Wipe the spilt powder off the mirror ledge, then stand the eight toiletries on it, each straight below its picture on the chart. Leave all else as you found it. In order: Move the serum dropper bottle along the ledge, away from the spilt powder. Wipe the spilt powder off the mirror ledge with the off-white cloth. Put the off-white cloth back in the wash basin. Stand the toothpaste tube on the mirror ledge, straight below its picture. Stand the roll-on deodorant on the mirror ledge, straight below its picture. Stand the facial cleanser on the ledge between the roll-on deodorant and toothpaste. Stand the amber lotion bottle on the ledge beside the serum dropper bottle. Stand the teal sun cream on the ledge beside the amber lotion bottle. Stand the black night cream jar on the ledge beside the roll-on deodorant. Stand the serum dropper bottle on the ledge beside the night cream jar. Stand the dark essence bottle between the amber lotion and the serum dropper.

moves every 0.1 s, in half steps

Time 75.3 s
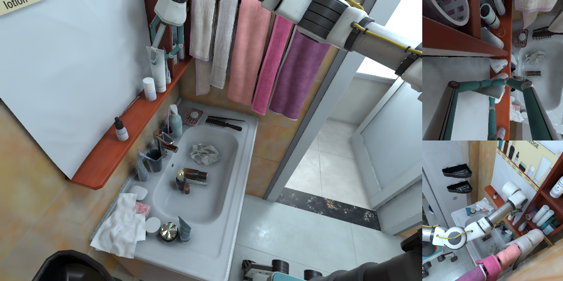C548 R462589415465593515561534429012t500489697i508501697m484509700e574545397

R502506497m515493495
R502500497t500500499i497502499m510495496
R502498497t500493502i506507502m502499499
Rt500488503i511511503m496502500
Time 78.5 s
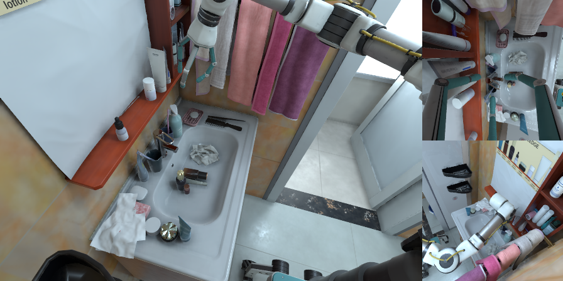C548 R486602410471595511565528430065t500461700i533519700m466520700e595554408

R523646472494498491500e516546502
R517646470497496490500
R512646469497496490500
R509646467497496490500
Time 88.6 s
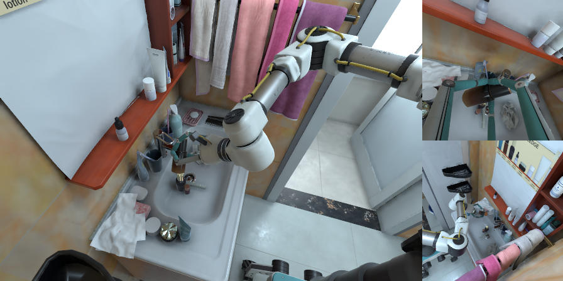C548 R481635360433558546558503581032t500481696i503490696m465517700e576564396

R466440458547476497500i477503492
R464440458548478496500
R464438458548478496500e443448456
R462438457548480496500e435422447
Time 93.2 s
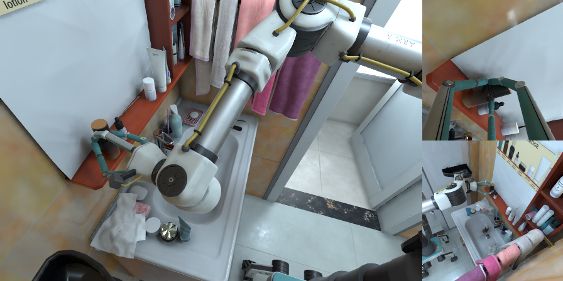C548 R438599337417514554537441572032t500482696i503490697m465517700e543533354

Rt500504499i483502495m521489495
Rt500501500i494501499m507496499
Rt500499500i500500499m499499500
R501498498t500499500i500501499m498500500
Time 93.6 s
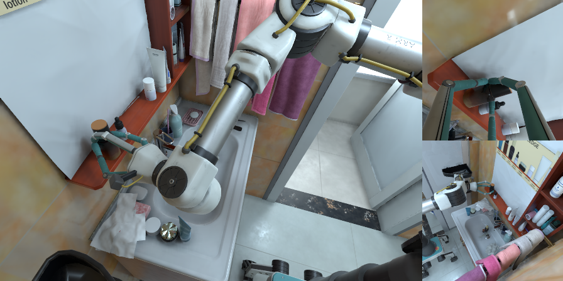C548 R438599337417513554537441572034t500480697i505491697m464518700e542534354

Rt500498500i500501500m498500500
R503496500t500497500i501501500m498500500
R504496501t500493501i505506501m495502500
Rt500486502i517517502m492506500
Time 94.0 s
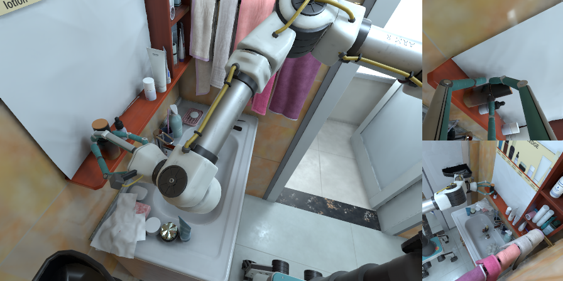C548 R438599337417514554537441572039t500476697i507492697m461519700e543534354

R504494501t500481502i525524502m489509500
Ri523521501m494506499
Rt500495500i514513500m499502499
R502494497t500499500i506506500m502499499
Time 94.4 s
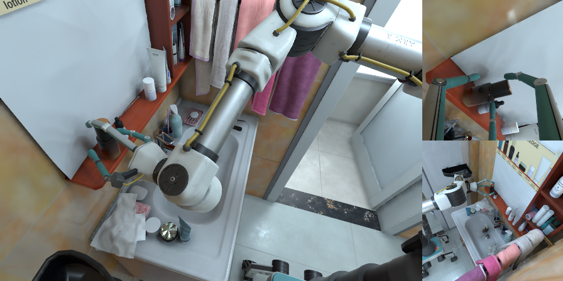C548 R439599338417514554537441572078t500458699i535519699m453527699e543533355

Rm503499500
Rt500500501m504498501
R503496500m504498500
Rm504498500
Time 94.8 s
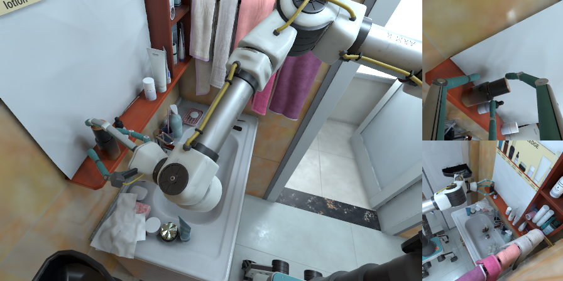C548 R439598338417514554537441572076t500458700i536520699m457525700e543533355

Rm504498500
R502498497m504498500
Rm504498500
Rm503498500
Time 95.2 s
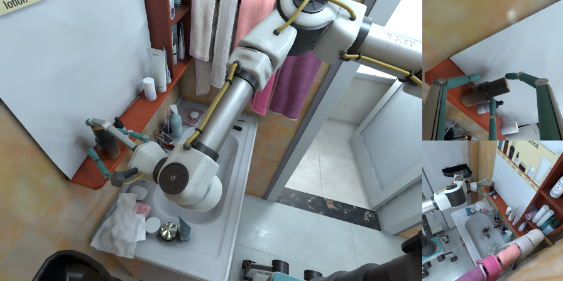C548 R439598338417514554537441572072t500458700i536520699m461522699e543533355

hold
R515496489
R538494476
R558492461
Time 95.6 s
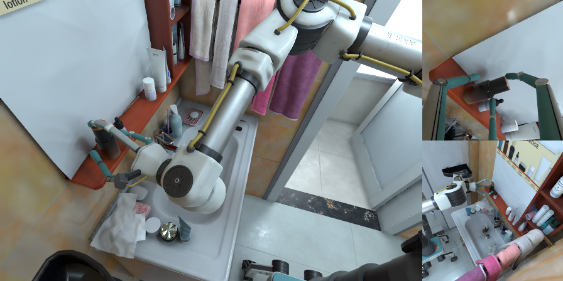C548 R442598336417514554537441572071t500458700i536520699m463521700e543533355

R569490454e497474478
R573502452496500499500t500506500i495498500m505497500e494474471
R576520454485500497500t500511500i490495500m510495500e497482483
R578542458473502493500t500512500i490494500m510494500
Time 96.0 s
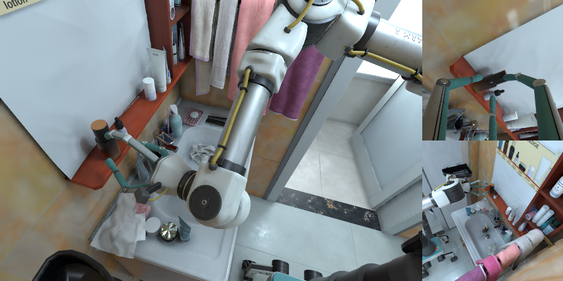C548 R453600329417516553536444574055t500467700i529517699m470517700e543529352

R576558464460502490500t500512500i490494500m511494500
R571566470454502488500t500504499i496498499m504498499
R565568476451504486500t500509497i489494497m511493497
R559566477451506486500t500502500i497499500m503498500
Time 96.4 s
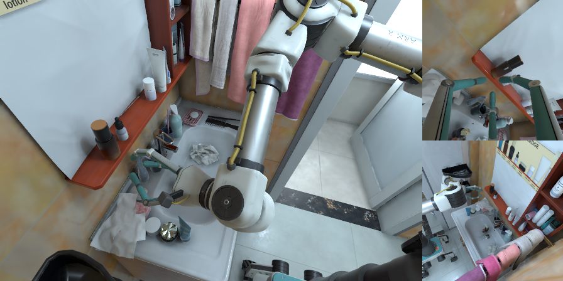C548 R464611324419534548534461586030t500478698i518511697m481511698e544532357

R555564479451506486500t500504499i496497499m505497499
R555562479449508485500t500498502i503501502m498502502
R553558479449508485500t500498501m498501501
R553558479450510483500
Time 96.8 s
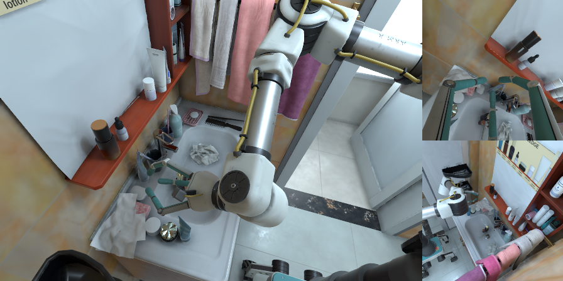C548 R472622321424552539536483592033t500477700i520511699m480511699e547539365

R551558481450512483500
R551560481451512482500
R551562481451514482500
R553566479454514481500
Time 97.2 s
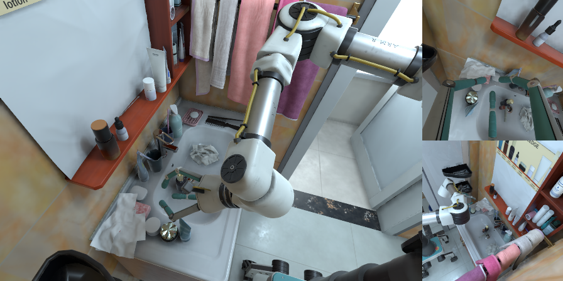C548 R480633317432568529542503591034t500476700i521512700m480511699e551545373

R555572479454516481500
R557576477455516480500
R559580477458516479500e533556536
R557576477466514482500e528548530
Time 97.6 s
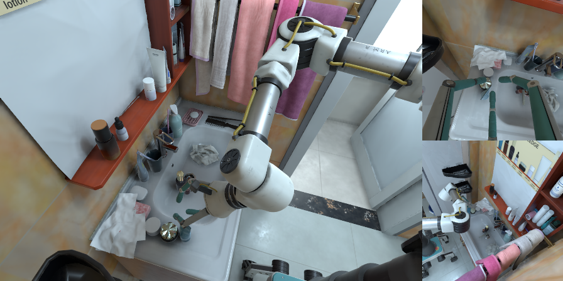C548 R488644314440578518549518585034t500476700i521512700m480511699e556554380

R548566478473510485500
R536548482482506491500
R521528488
hold
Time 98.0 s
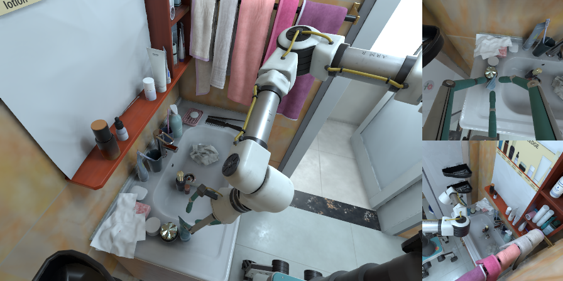C548 R495654311446584511555525580034t500476700i521512700m480511699e559560382

hold
hold
hold
R496520499
R490542500
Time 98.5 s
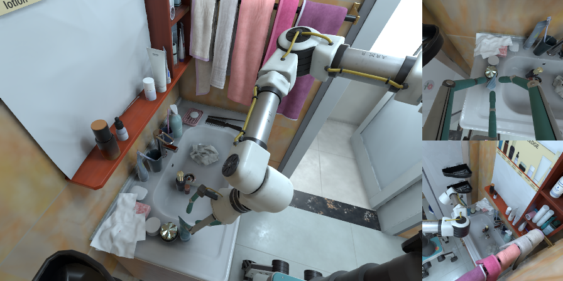C548 R495656311446584510555526580034t500476700i521512700m480511699e559561382

R486560502501498498500
R483564503
R484558501
R488548499
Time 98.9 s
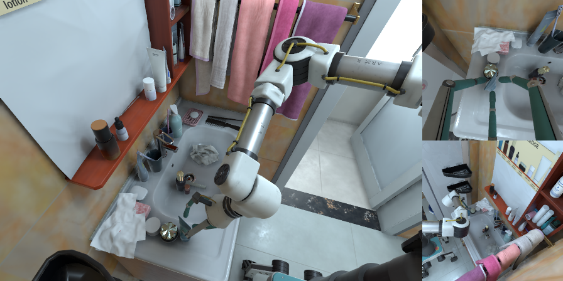C548 R492666311447584510554525580034t500476700i521512700m480511699e559566380

R492532497
hold
hold
Rt500503500i497499500m502499500
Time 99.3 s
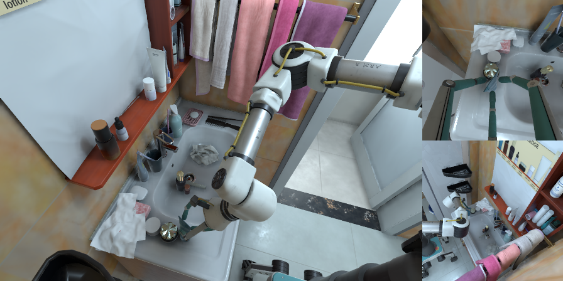C548 R491669311447584510554525580034t500476700i521512700m480511699e558569379

Rt500505500i495498500m504498500
Rt500505500i495498500m504498500
Rt500505500i496497500m504498500
R501498498t500505500i496497500m504498500
